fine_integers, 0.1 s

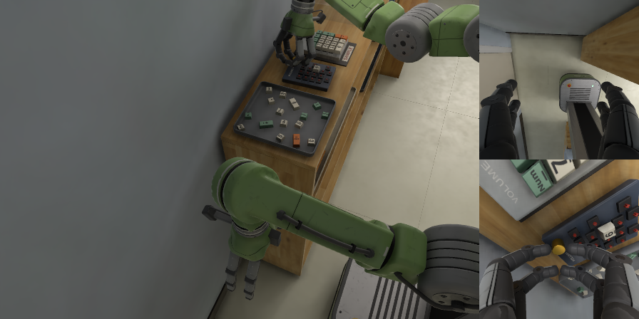R 564 -325 27, 7 33 -94, -86 49 11, 20, tips 18 -18 131, 18 18 131, -18 9 131, -18 -9 131. L 419 241 63, 0 0 -100, 0 -100 0, 126, tips 18 74 147, 18 -74 147, -18 -74 147, -18 74 147. Base. Camera 284 452 749, 31 -48 -82, -90 -43 -9
56425,-32465,2714,-14347,25146,3752,2008,1840,-1789,13056,1842,1820,13083,-1842,863,13131,-1842,-861,13130,41889,24140,6297,-31406,-1,29,12610,1842,7401,14657,1842,-7408,14653,-1842,-7408,14653,-1842,7408,14653,0,0,0

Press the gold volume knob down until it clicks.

56462,-32477,3557,-14381,24875,2806,2465,1840,-1913,13057,1842,2035,13082,-1842,1817,13032,-1842,-1815,13031,41892,24139,6296,-31412,0,16,12610,1842,7401,14657,1842,-7409,14653,-1842,-7409,14653,-1842,7409,14653,-7,0,0
